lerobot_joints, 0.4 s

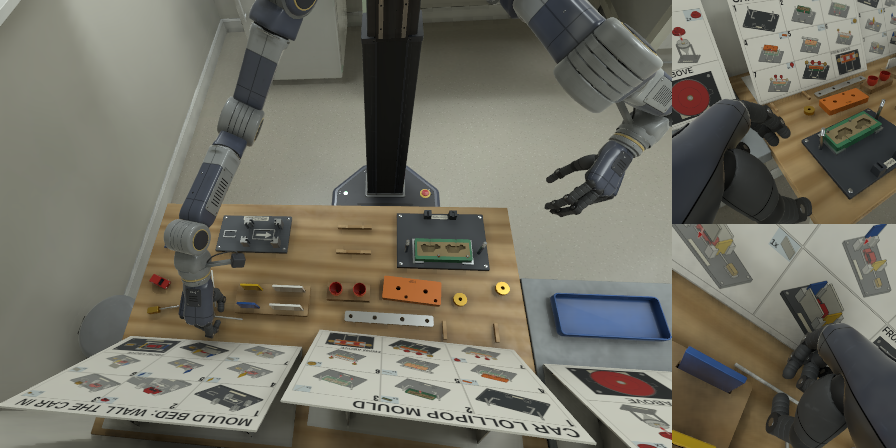R joints 40 46 -40 45 36 -48 -14, 638 -402 828, 0 0 -100, 100 -5 0, 7, tips 17 31 107, 18 63 108, 6 43 74, -10 41 66, -22 39 60. L joints 15 92 125 95 -68 -108 -116, 377 337 975, -1 -59 -81, -97 21 -14, 66, tips 15 -7 124, 24 -87 125, 6 -87 125, -10 -40 66, -21 -39 59. Torso joints 647. Base. Camera 805 -30 1647, -45 -12 -88, -7 99 -10
{"right_j1.pos": 40.4, "right_j2.pos": 46.0, "right_j3.pos": -40.0, "right_j4.pos": 45.3, "right_j5.pos": 36.0, "right_j6.pos": -48.3, "right_j7.pos": -13.8, "right_grip.pos": 7, "right_thumb_x.pos": 17.4, "right_thumb_y.pos": 31.0, "right_thumb_z.pos": 106.7, "right_index_x.pos": 18.1, "right_index_y.pos": 62.7, "right_index_z.pos": 108.0, "right_middle_x.pos": 6.1, "right_middle_y.pos": 43.4, "right_middle_z.pos": 74.3, "right_ring_x.pos": -9.7, "right_ring_y.pos": 40.5, "right_ring_z.pos": 65.7, "right_little_x.pos": -21.7, "right_little_y.pos": 39.0, "right_little_z.pos": 59.7, "left_j1.pos": 14.8, "left_j2.pos": 92.0, "left_j3.pos": 124.9, "left_j4.pos": 95.3, "left_j5.pos": -68.2, "left_j6.pos": -107.7, "left_j7.pos": -116.1, "left_grip.pos": 68, "left_thumb_x.pos": 15.1, "left_thumb_y.pos": -6.5, "left_thumb_z.pos": 124.4, "left_index_x.pos": 23.9, "left_index_y.pos": -87.1, "left_index_z.pos": 125.3, "left_middle_x.pos": 5.8, "left_middle_y.pos": -87.1, "left_middle_z.pos": 125.3, "left_ring_x.pos": -9.9, "left_ring_y.pos": -40.4, "left_ring_z.pos": 66.2, "left_little_x.pos": -21.0, "left_little_y.pos": -38.7, "left_little_z.pos": 59.2, "t1.pos": 647.2, "forward.pos": 0.0, "left.pos": 0.0, "turn_left.pos": 0.0}

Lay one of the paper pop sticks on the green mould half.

{"right_j1.pos": 39.5, "right_j2.pos": 45.7, "right_j3.pos": -39.6, "right_j4.pos": 42.4, "right_j5.pos": 36.7, "right_j6.pos": -45.7, "right_j7.pos": -15.2, "right_grip.pos": 7, "right_thumb_x.pos": 17.4, "right_thumb_y.pos": 31.1, "right_thumb_z.pos": 106.2, "right_index_x.pos": 18.1, "right_index_y.pos": 62.8, "right_index_z.pos": 108.0, "right_middle_x.pos": 6.1, "right_middle_y.pos": 43.5, "right_middle_z.pos": 74.6, "right_ring_x.pos": -10.5, "right_ring_y.pos": 40.6, "right_ring_z.pos": 65.7, "right_little_x.pos": -21.5, "right_little_y.pos": 39.0, "right_little_z.pos": 59.8, "left_j1.pos": 14.8, "left_j2.pos": 92.0, "left_j3.pos": 124.9, "left_j4.pos": 95.2, "left_j5.pos": -68.2, "left_j6.pos": -107.6, "left_j7.pos": -116.0, "left_grip.pos": 69, "left_thumb_x.pos": 15.2, "left_thumb_y.pos": -6.4, "left_thumb_z.pos": 124.4, "left_index_x.pos": 23.8, "left_index_y.pos": -87.1, "left_index_z.pos": 125.2, "left_middle_x.pos": 5.8, "left_middle_y.pos": -87.2, "left_middle_z.pos": 125.3, "left_ring_x.pos": -10.0, "left_ring_y.pos": -40.7, "left_ring_z.pos": 65.9, "left_little_x.pos": -20.7, "left_little_y.pos": -38.6, "left_little_z.pos": 59.2, "t1.pos": 647.1, "forward.pos": 0.1, "left.pos": 0.1, "turn_left.pos": 0.0}
